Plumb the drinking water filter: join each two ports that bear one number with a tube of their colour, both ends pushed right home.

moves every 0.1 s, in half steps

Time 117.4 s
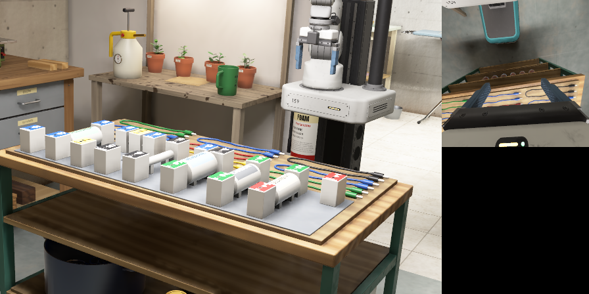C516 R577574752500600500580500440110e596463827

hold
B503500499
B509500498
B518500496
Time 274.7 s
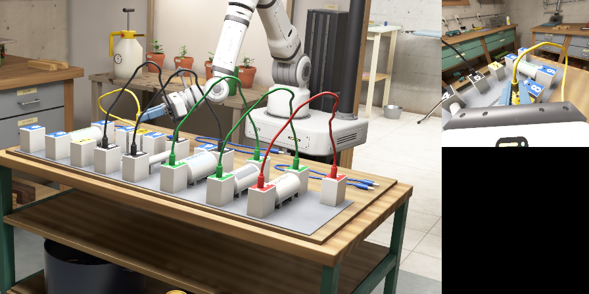C516 R447606695409535480478500598013e528505746

R501508504
R499514502502500499500
R498518501
R500522500
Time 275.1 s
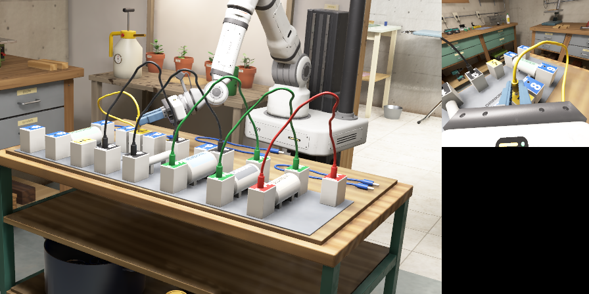C516 R447609696409536480478499598013e527506745

R502524501
R501524502501500498500
R501532502502500493500
R501534502502500491500
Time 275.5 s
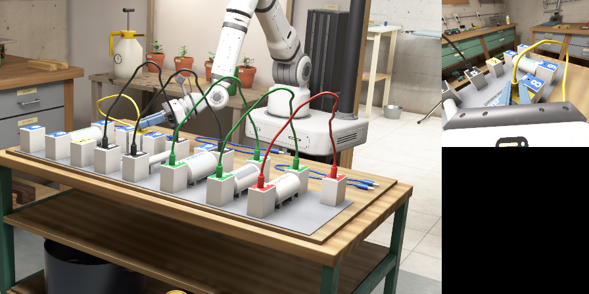C516 R447611696408534480478500598013e526508743

R501540502503500489500
R500542500
R500538500
R500520500504498493500
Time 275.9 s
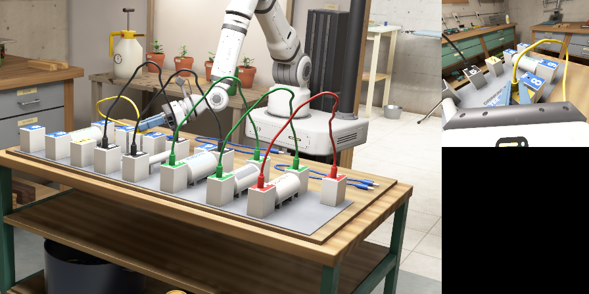C516 R447613696409535480479500598013e525509742

R500500500501498498500
R501496502502500499500
hold
hold
R501496502500500500515
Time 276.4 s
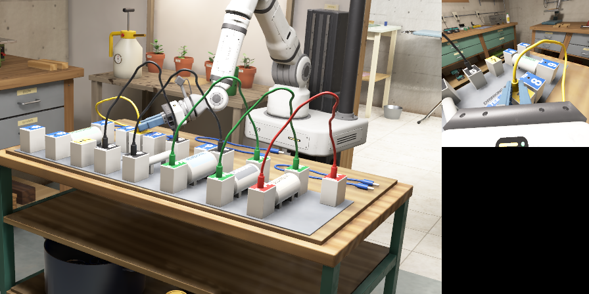C516 R447613696409535480478499598013e525509742

hold
hold
hold
hold
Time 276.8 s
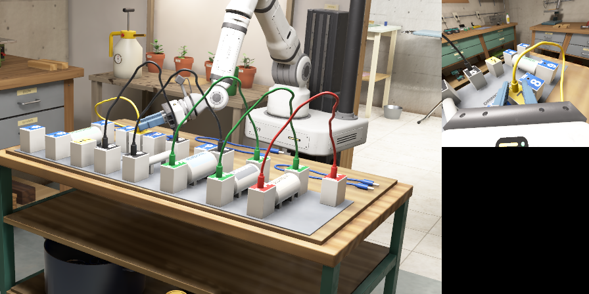C516 R447612696409535480478500598028e525508743

hold
R502500499
R506496500
R515494502
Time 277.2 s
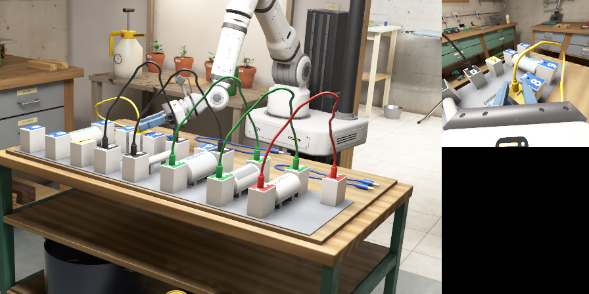C516 R448612696409535480478499598028e526508743

R531488508502502499500
R543482514506506498500
R540480518513512495500
R529486523518520491500
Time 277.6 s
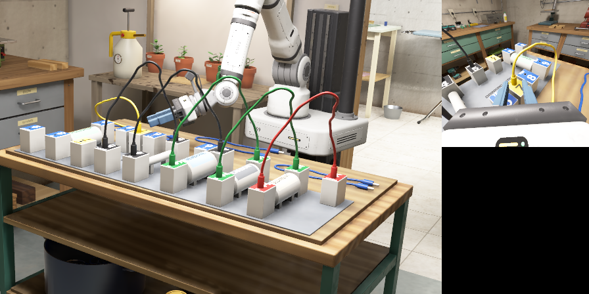C516 R455609698408538486483495598028e532504744

R519492526521524486500
R513494527520526482500
R511494528519526478500
R510496529516526475500
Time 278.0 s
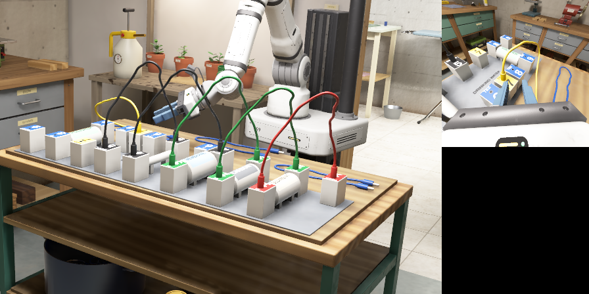C516 R458607704413549509499481598028e535502746

R507498527511524470500
R507498527506522467500
R509498527502520467500
R510500524500518467500
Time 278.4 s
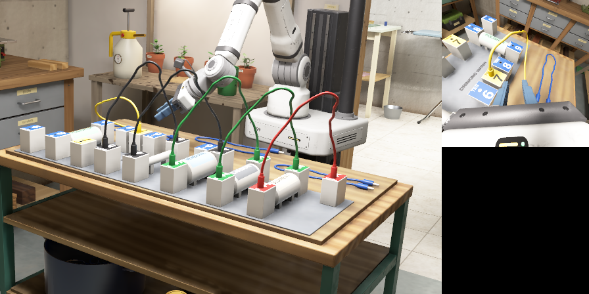C516 R460607710429566525510475596028e535499749

R510500522497516466500
R508500521495516464500
R508502521490514463500
R507502519486512464500
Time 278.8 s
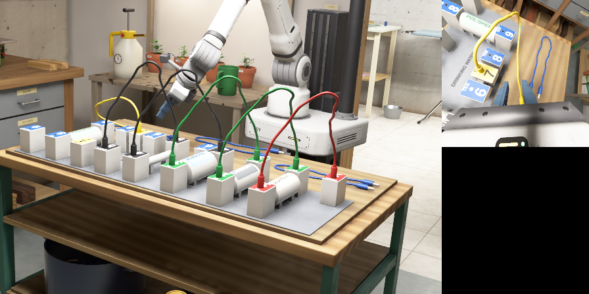C516 R462607714451582529514475596028e532497754

R509502518485510465500
R508502516483508467500
R508506514481508468500
R507508513479508468500
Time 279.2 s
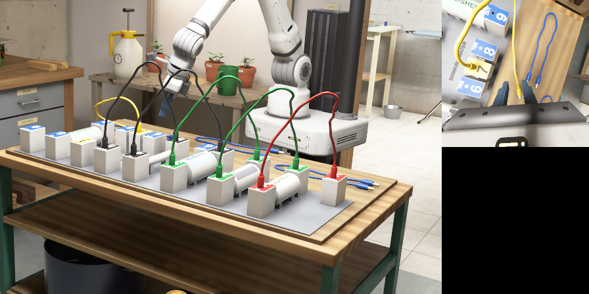C516 R463607718475595521515483597028e529496760

R507510511475506469500
R506514509476506471500
R505518505480504478500
R502522499483502484500
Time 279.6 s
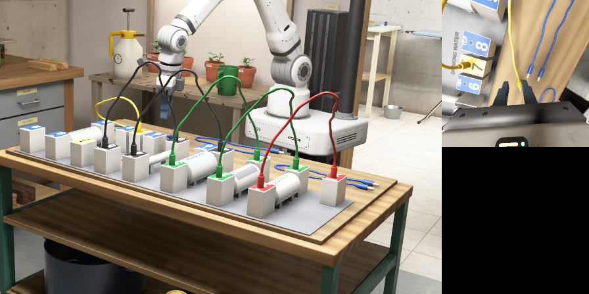C516 R464610720495600505518496598028e524496765

R502520499489502490500
R500512500
R502506499
hold
